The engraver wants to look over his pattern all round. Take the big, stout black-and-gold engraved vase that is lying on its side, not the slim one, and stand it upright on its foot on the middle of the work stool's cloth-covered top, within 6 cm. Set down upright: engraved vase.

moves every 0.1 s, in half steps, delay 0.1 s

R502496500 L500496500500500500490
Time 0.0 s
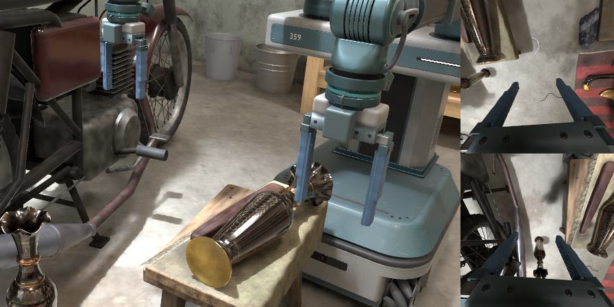C523 R452578509500600500584500445080e472515523 L540578394501600500584500445080e553515416

R504496515500502500500 L496496514498510498500
R512496536500504500500 L488496533497524494500
R520496558500506500500 L480494554493540489500
R528496573500510500500 L474494572492554485500
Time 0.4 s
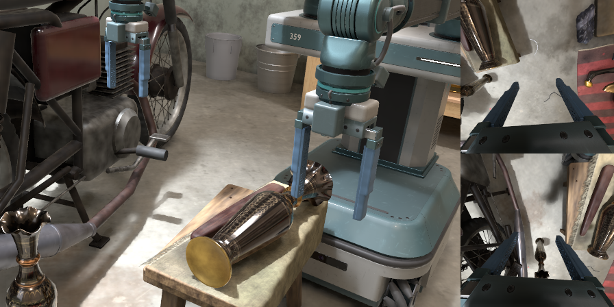C523 R454578514500600500582500443080e473515526 L539578398504600498576496435072e551515419

R533496582500510500500 L475492580490562483500
R535496582500510500500 L477490580490562483500
R540496579500510500500 L479490578492562481500
R542496579500512500500 L481488578492562479500
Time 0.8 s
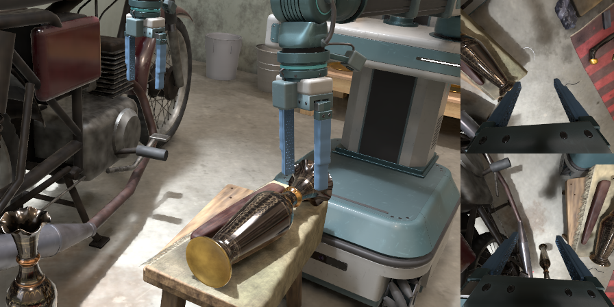C523 R461578532500600499578499437080e481515542 L533577415513598486538482409070e543515440

R544496577500512500500 L484486577492562479500
R548496576502510500500 L486486575494562477500
R543496565502508500500 L490484573494560477500
R535498548500508500500 L492482572493560475500
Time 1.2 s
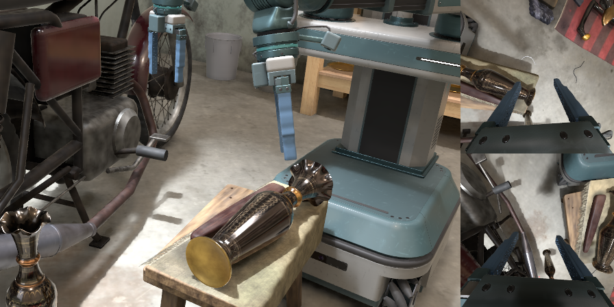C523 R471578548500600500572500431080e492515557 L529575432520594473488475404070e537515463

R521498528 L494480572493560475500
R509498511 L496480570493560473500
L499478568493560471500
L499476566493560471500
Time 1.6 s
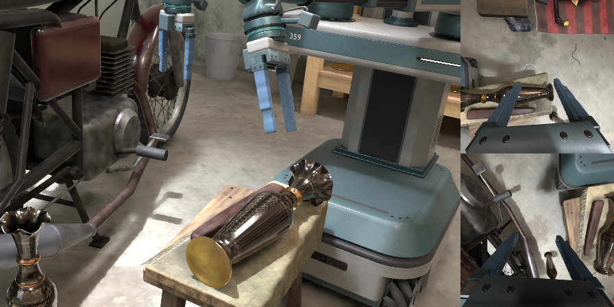C523 R475578553500600499570499429080e497515563 L528570448523588458442478422070e535515485

L501476564493558471500
L503474565491556469500
L505472563492556467500
L505470561490556465500
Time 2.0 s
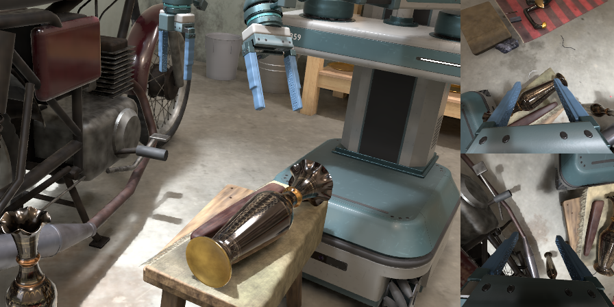C523 R475578553500600499570499429080e497515563 L528565462521580443410492456070e538515506

L508468559490554465500
L508468559488554464500
L510466557488554462500
L512466556486552462500
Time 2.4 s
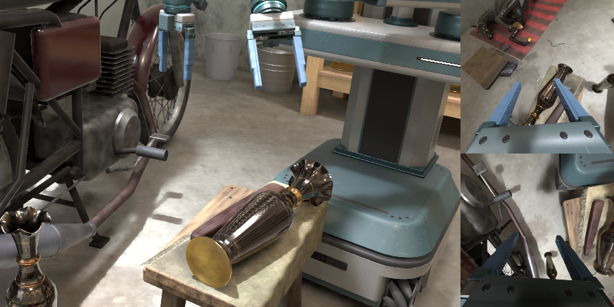C523 R475578553500600500571499429080e497515563 L529559476514569429402517497070e544515525

L512464556484550462500
L514462556484548460500
L516460554482548460500
L516460552480546460500
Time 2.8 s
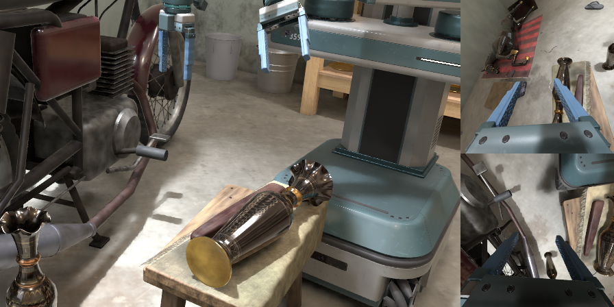C523 R475578553500600499571499429080e497515563 L532551488504557418417547528070e553515541

L515464544482540464500
L512472534485530472500
L508482519490518483500
L503490508
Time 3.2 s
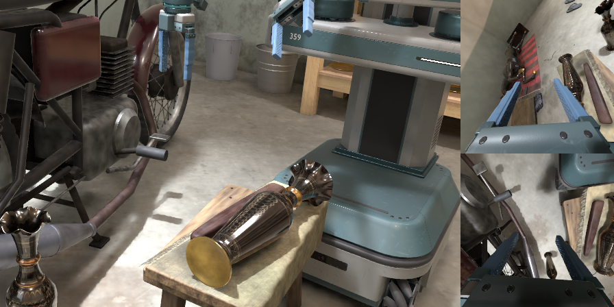C523 R475578553500600499571499429080e497515563 L535544497493546412441569541070e564515552

hold
hold
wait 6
R500502500 L502502500
R500510500e500514500 L502512500e500514500
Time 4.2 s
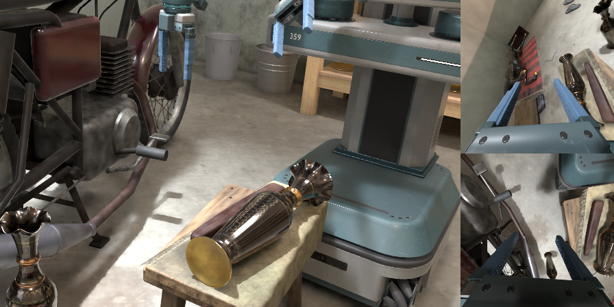C523 R475578553500600499571499429080e497515563 L535544498493545411442571541070e565515553

R502520500e500522500 L502520500e498522500
R502530500e502532500 L500528498e498532500
R500536500e500538500 L500536500e498538500
R500544500e500540500 L502544500e498540498
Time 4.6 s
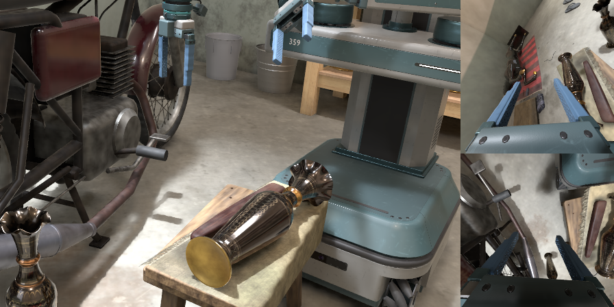C523 R475583553500600499570499429080e497520563 L535548498493545411442571541070e565520553

R502550500e500542500 L502550500e500542498
R502554500e502544500 L500552500e498544498
R500552500e500542498 L500548500e498542498
R500554500e500542498 L502548500e500542498
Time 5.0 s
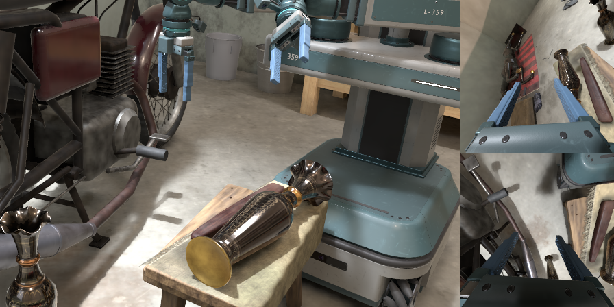C523 R475592553500600499570499429080e497530563 L535559498493546412442570542070e565530553

R502552500e500542500 L502546500e500542500
R502554500e500542500 L502548500e498542498
R500554500e500544500 L500548500e498544498
R500554500e500544498 L500546500e498544500
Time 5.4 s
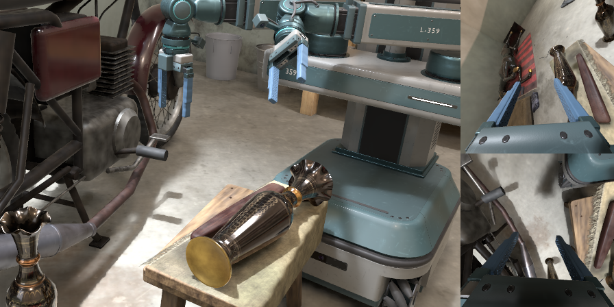C523 R475602553500600499571499429080e497539563 L535569498493547412442570542070e565539552

R500554500e500544498 L502546500e500544500
R502554500e500542500 L502546500e500542500
R502554500e500542500 L500546500e498542500
R500554500e500542498 L500546500e498542500
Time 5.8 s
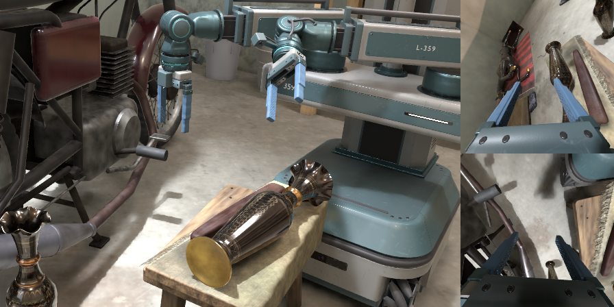C523 R475612553500600499571499429080e497550563 L535579498493547412442570542070e565550552

R500554500e500542498 L502546500e500542500
R500552500e500544498 L502546500e500544500
R500554500e500542500 L500548500e498542498
R500556500e500542500 L500548500e498542498
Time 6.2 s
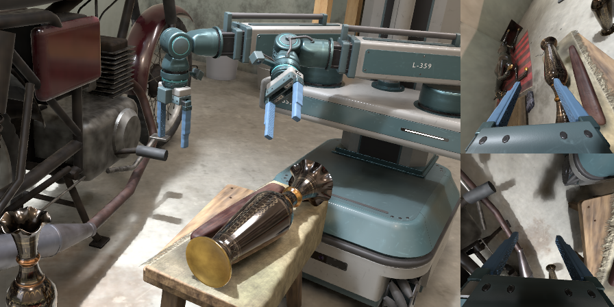C523 R475622553500600500571500429080e497560563 L535589498493547412442570542070e565560552

R502552500e500542500 L502544500e500542500
R502554500e502544498 L502546500e500544500
R500554500e500542498 L500548500e498542498
R500554500e500542498 L500546500e498542500
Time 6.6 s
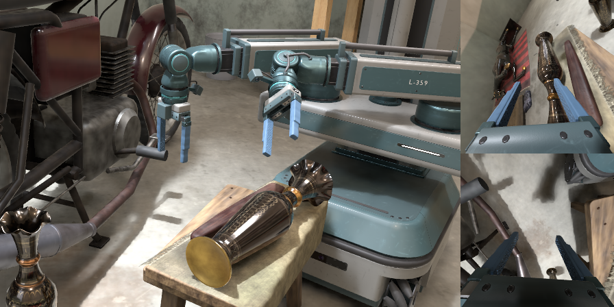C523 R475632553500600499571499429080e497570563 L535599498493547412442570542070e565570552

R500554500e500544500 L502546500e500544500
R500550500e500542500 L502542500e500542500
R500544500e500544500 L500538500e498544502
R502534500e502536498 L500528500e498536502
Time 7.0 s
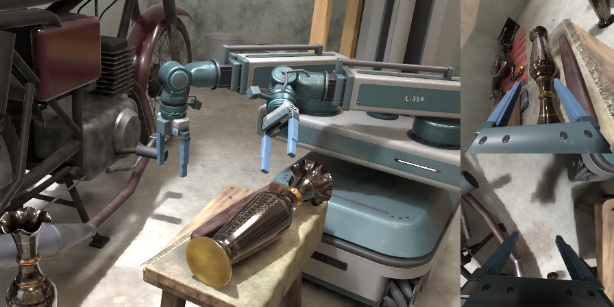C523 R475642553500600499571499429080e497580563 L535609498493546412442570541070e565580553

R502520500e502522498 L500518500e500522500
R500506500e500510498 L502508500e500510500
R500500500
hold
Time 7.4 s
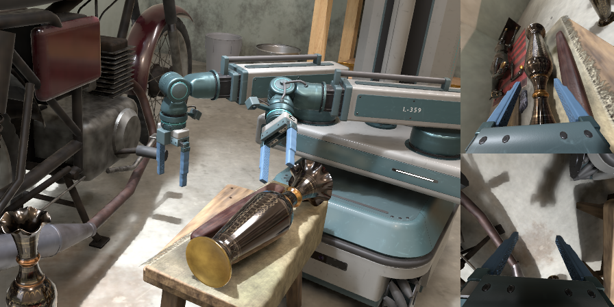C523 R475648553500600500571500429080e497585563 L535614498493545411442571541070e565585553

L500498500
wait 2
L510512485506494499500
L517528472514488498500
L522538464522484498500
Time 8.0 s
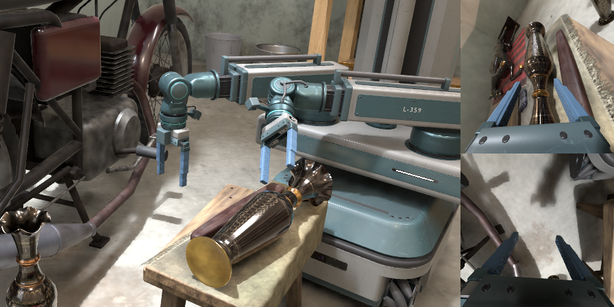C523 R475648553500600499571499429080e497585563 L536615496495547412442570541070e565585551

L526544467524482499500
L523540474522484500500
L516530482518488502479
L509522487514492502500
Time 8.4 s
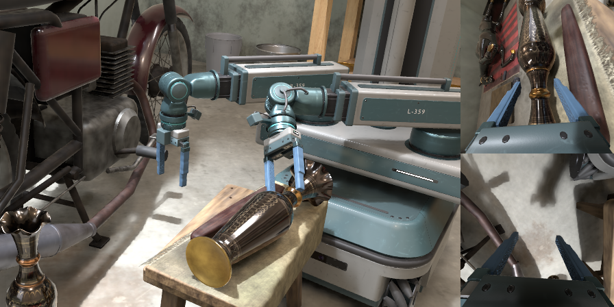C523 R475648553500600499571499429080e497585563 L540624489505561421437563545070e562585542

L507514493510494501500
hold
hold
L500498500500500500460
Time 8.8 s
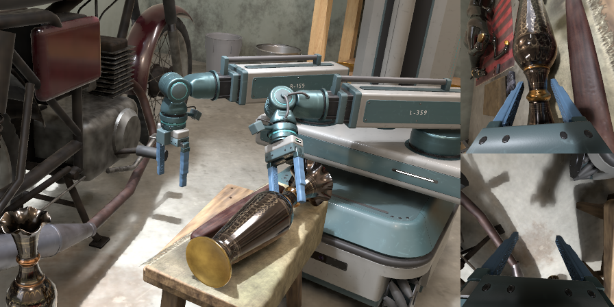C523 R475648553500600499570499429080e497585563 L542627487509567426434559546050e562585538

L500498500500500500460
L500498500500500500490
L500498500500500500490
L500498500500500502490
hold
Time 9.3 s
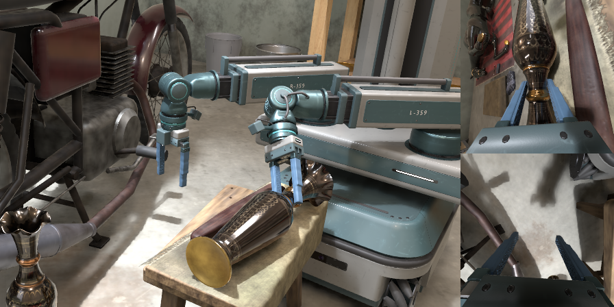C523 R475648553500600499571499429080e497585563 L542627487509567426434559546042e562585538

L500498500500500500500
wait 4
R500494500 L500496500
R500488500 L500490500
R500480500e500482498 L502480500e500482500
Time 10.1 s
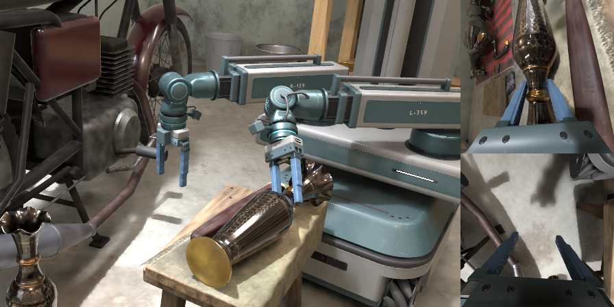C523 R475648553500600499571499429080e497585563 L542627487509567427434559547042e562585538

R500472500e500474498 L502470500e502474500
R500462500e500466498 L502460500e502466502
R502454500e500460500 L500450500e500460504
R502448500e502456500 L500442500e499456506
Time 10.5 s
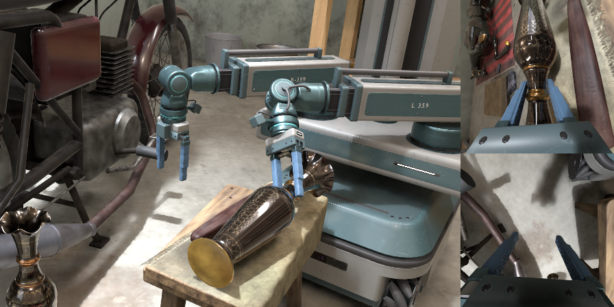C523 R475642553500600500570500429080e497580563 L542622487508568427434559547042e562580537

R500442500e500456498 L502438502498498502500e499456508
R500442500e500456498 L500438500e501456508
R500442500e500456500 L500438500e503456508
R502440500e500458500 L500438500e501458506
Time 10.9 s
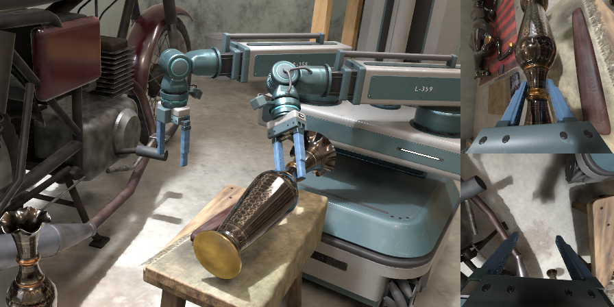C523 R475632553500600500571500429080e497569563 L542612487509567427435560547042e562569538

R502440500e500458500 L500438500498500504500e503458508
R500442500e500458500 L502440500498500504500e503458506
R500442500e500456498 L500440500e503456506
R500442500e500456500 L500440500498500504500e503456506
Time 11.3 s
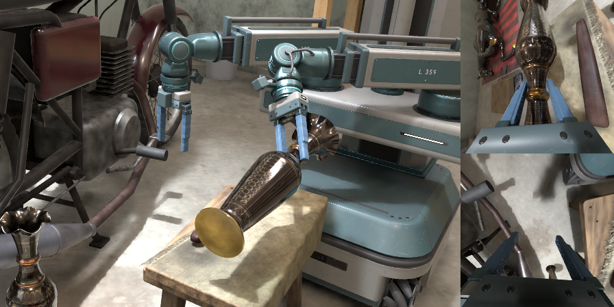C523 R475622553500600499571499429080e497560563 L542602487509567426434560546041e561560538

R502442500e500456500 L500440500e503456506
R502442502e500456500 L502440500496500504500e503456506
R500442502e500458500 L500442500e504458504
R500440500e500458498 L500440500e501458506
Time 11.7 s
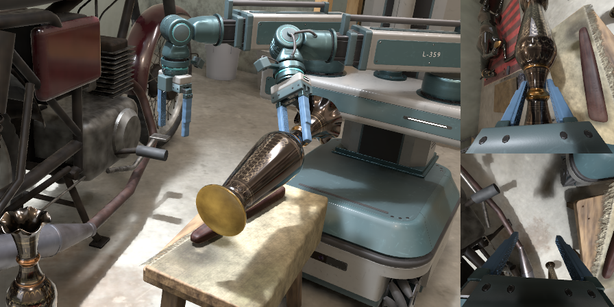C523 R475612553500600499571499429080e497549563 L542591487509567426434560546041e562549538

R502440500e500456498 L500440500498500504500e502456504
R502440500e500456498 L502442500e502456504
R500440500e500456498 L502442502e502456504
R500440500e500456498 L500440500e500456504
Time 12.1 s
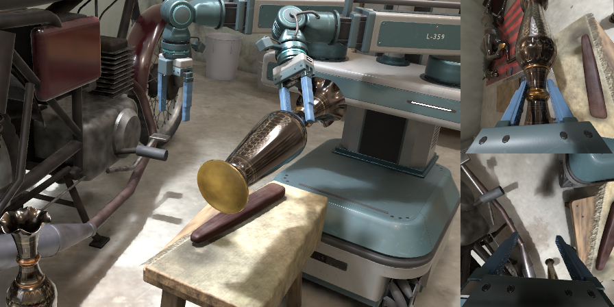C523 R475602553500600500571499429080e497540563 L542581487509567426434560546041e562540538

R502440500e500458498 L500442500e500458504
R502440500e500456500 L500442500e502456504
R500442500e500458500 L502442500e502458504
R500440500e500456500 L502442500e502456504
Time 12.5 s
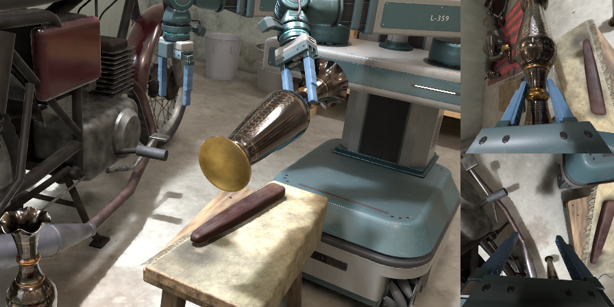C523 R475592553500600500571499429080e497530563 L542572487509567426434560546041e562530538

R502444500e500458500 L500444500e502458504
R502450500e502456500 L500450500e500456502
R502460500e500462500 L500460500e502462500
R500474502e500476500 L502470500e502476502
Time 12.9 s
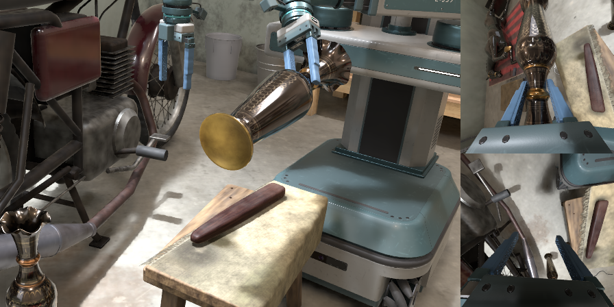C523 R475582553500600499571499429080e497520563 L542562487509568427434559546041e562520538

R500486502e500490500 L500480502e502490502
R502494500 L500488502
hold
L502492500
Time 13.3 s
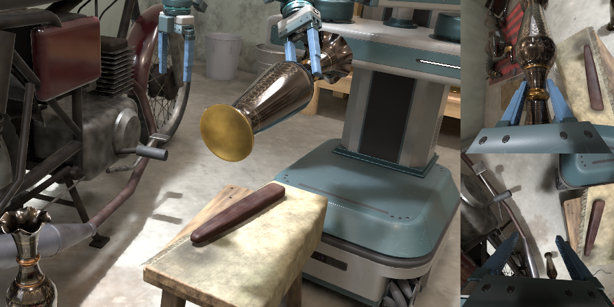C523 R475579553500600499570499429080e497516563 L542559487509568427434559547041e562516538

hold
hold
L493490491493498513500
L486490480491496523500
L479490472492494533500
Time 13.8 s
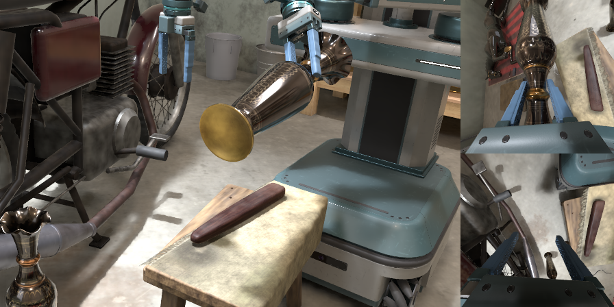C523 R475579553500600499571499429080e497517563 L541559487507568427432557546041e562517537

L472492465493492542500
L466492462497492550500
L462492462500490554500
L462490464504488557500
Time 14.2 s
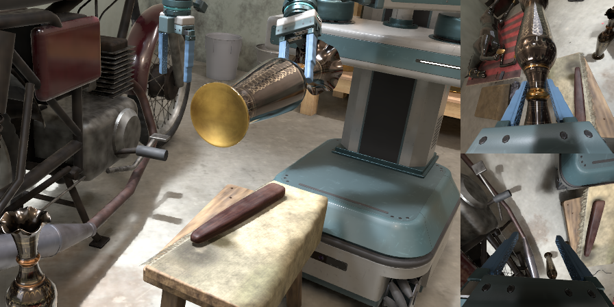C523 R475579553500600499571499429080e497517563 L535559479492568427416534542041e565517531

L461490468508488557500
L465488474512490556500
L466488478514490554500
L468488482518490552500
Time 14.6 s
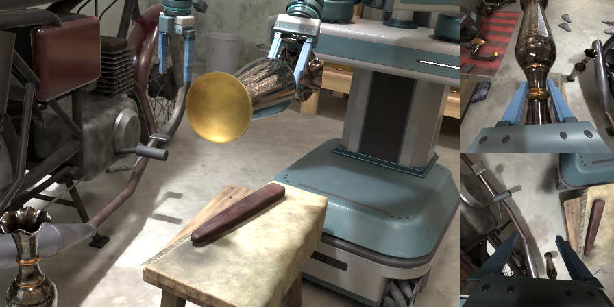C523 R475579553500600499571499429080e497517563 L526559472470568433406493535041e569517523

L469488485523490551500
L473488489525488549500
L475486493529488545500
L478486498532488542500
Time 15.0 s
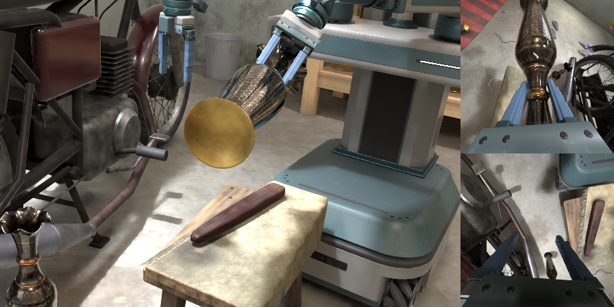C523 R475579553500600499571499429080e497517563 L519559468451568445413454520041e572517515

L484486498534488540500
L488486503536490536500
L493490505541490533500
L497490506541488527500
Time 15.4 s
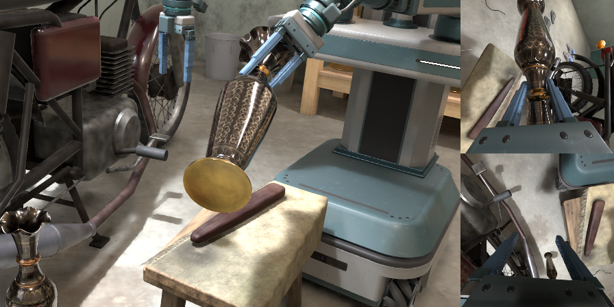C523 R475579553500600499571499429080e497516563 L515559468436567463429430494041e576516506

L501490506542486523500
L505490511544488519500
L509490513547490515500
L513492513545488511500
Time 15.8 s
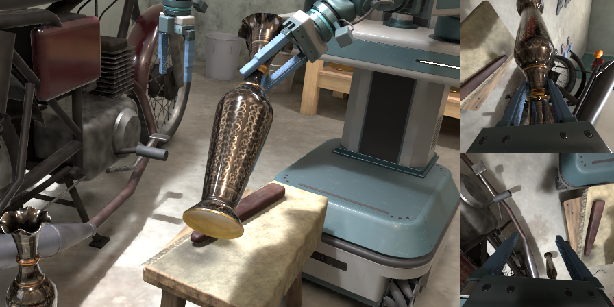C523 R475579553500600499571499429080e497516563 L515559470428567483443428460041e579516498

L517492512544488507500
L521494512544490503500
L523494513544490501500
L527494513543490497500
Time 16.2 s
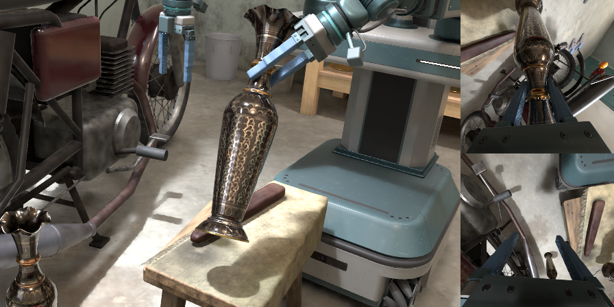C523 R475579553500600499571499429080e497516563 L518558473425567504450448431041e582516489

L529494513541492494500
L529494509535492492500
L527494507529492491500
L523494507523494492500
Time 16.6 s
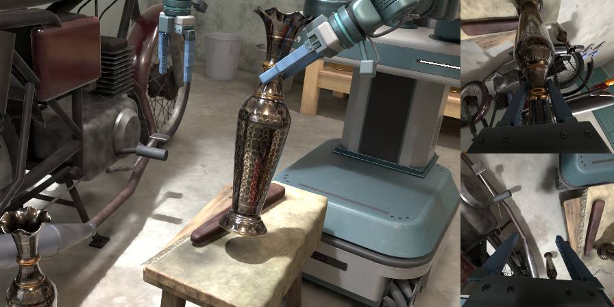C523 R475579553500600499571499429080e497516563 L524558475428566521454478414041e584516482

L519494506519496494500
L516494504515498496500
L512496501508498497500
L506496501504498498500
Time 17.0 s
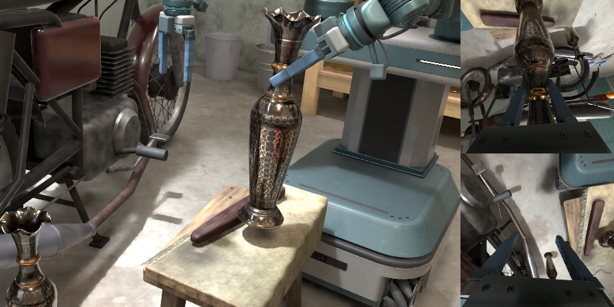C523 R475579553500600499571499429080e497516563 L528558477431566530456495410041e586516479

L504496500502500498500
L502494500502500500500
L502494500502500500500
hold
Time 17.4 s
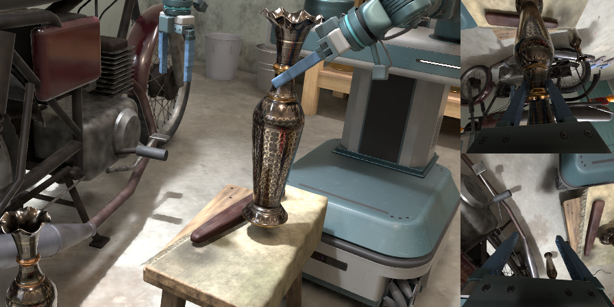C523 R475579553500600500571499429080e497516563 L528558477432567531456498410041e586516478

hold
L502496500500500500500
R500508500e500512498 L502506500502500500500e500512496
R500524500e500528498 L502522500e500528498
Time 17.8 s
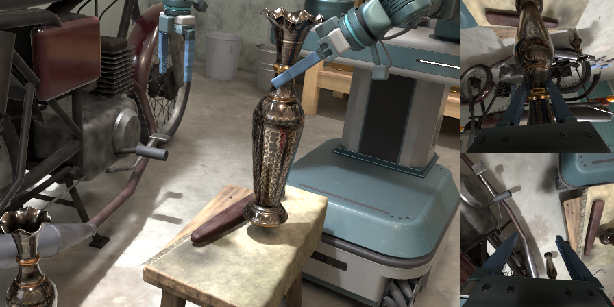C523 R475579553500600500571499429080e497516563 L528558477433567532456499410041e586516478

R500538502e500538500 L502536500e500538500
R502542502e500544500 L502538500e502544500
R502534500e502538500 L502532500e502538500
R502518500e500522498 L502516500e498522500
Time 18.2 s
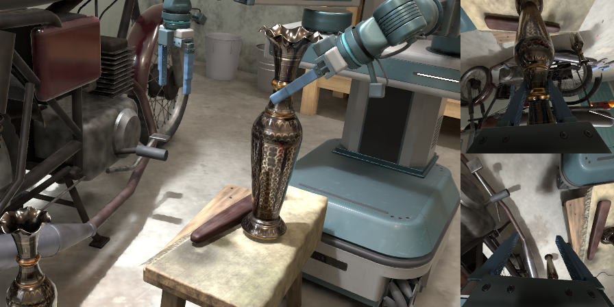C523 R475588553500600500571500429080e497524563 L528567477432566532456499410041e586524477

hold
hold
hold
L502496500500500500539
L500498502
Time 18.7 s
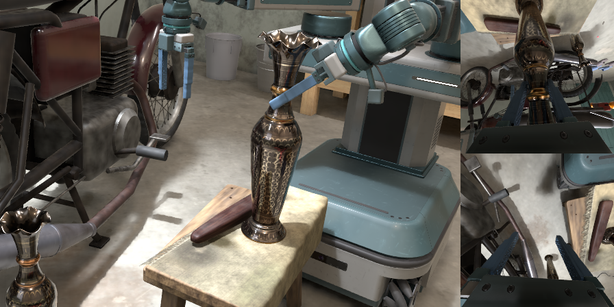C523 R475589553500600500571500429080e497526563 L528568477432566532456499410041e586526477

hold
L502498500
hold
hold
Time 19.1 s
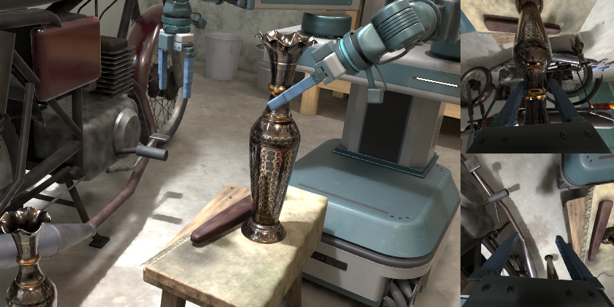C523 R475589553500600499571499429080e497526563 L528568477433567532456499410061e585526477

hold
R500498500
hold
L510498497
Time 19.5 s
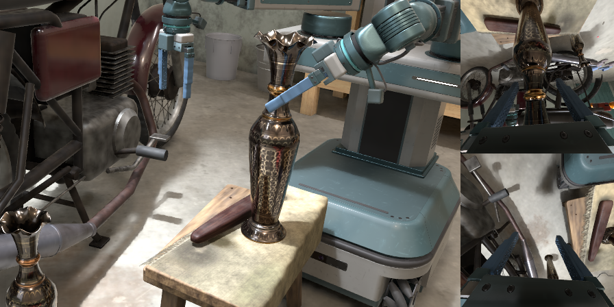C523 R475589553500600499571499429080e497526563 L528568477433567532456499410080e586526477

L527498489
L547498479
L564498471
L572498468
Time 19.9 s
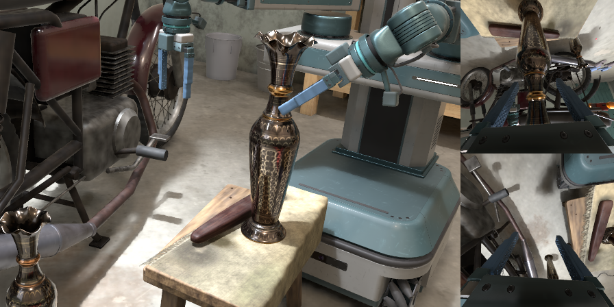C523 R475589553500600499571499429080e497526563 L536568473432566532456499410080e590526475

L574500466
L566500471
L549500477
L530500487
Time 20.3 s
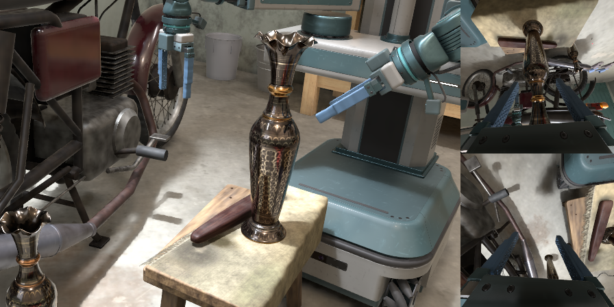C523 R475589553500600499570499429080e497526563 L551568466432566532456499410080e602526470

L513500495
hold
hold
L500498500500500500500
